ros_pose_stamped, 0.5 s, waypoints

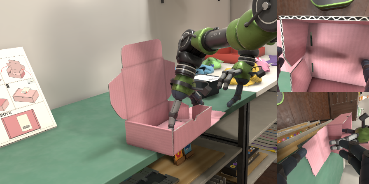R 373 -187 888, 26 81 -52, 16 50 85, 66, tips 0 -42 145, 12 41 147, -12 41 147. L 458 -16 845, 4 -19 -98, 18 97 -18, 126, tips 0 87 139, 12 -85 140, -12 -85 140. Base. Camera 112 851 1189, 49 -83 -26, -87 -49 -6
right_pose: {position: {x: 0.3733, y: -0.1873, z: 0.8878}, orientation: {x: 0.135, y: 0.863, z: 0.482, w: 0.074}}
right_gripper: {position: 0.0661}
right_thumb: {thumb_x: 0.0000, thumb_y: -0.0423, thumb_z: 0.1455}
right_index: {index_x: 0.0115, index_y: 0.0408, index_z: 0.1466}
right_middle: {middle_x: -0.0115, middle_y: 0.0410, middle_z: 0.1466}
left_pose: {position: {x: 0.4578, y: -0.0163, z: 0.8447}, orientation: {x: 0.089, y: 0.991, z: -0.091, w: 0.028}}
left_gripper: {position: 0.1261}
left_thumb: {thumb_x: 0.0000, thumb_y: 0.0866, thumb_z: 0.1387}
left_index: {index_x: 0.0115, index_y: -0.0847, index_z: 0.1402}
left_middle: {middle_x: -0.0115, middle_y: -0.0845, middle_z: 0.1402}
base: {forward: 0.0000, left: 0.0000, turn_left: 0.000}

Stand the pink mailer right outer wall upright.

right_pose: {position: {x: 0.3761, y: -0.1840, z: 0.8554}, orientation: {x: 0.126, y: 0.865, z: 0.480, w: 0.071}}
right_gripper: {position: 0.0666}
right_thumb: {thumb_x: 0.0000, thumb_y: -0.0426, thumb_z: 0.1455}
right_index: {index_x: 0.0115, index_y: 0.0412, index_z: 0.1467}
right_middle: {middle_x: -0.0115, middle_y: 0.0414, middle_z: 0.1466}
left_pose: {position: {x: 0.4609, y: -0.0139, z: 0.8331}, orientation: {x: 0.072, y: 0.992, z: -0.096, w: 0.027}}
left_thumb: {thumb_x: 0.0000, thumb_y: 0.0824, thumb_z: 0.1408}
left_index: {index_x: 0.0115, index_y: -0.0846, index_z: 0.1402}
left_middle: {middle_x: -0.0115, middle_y: -0.0848, middle_z: 0.1400}
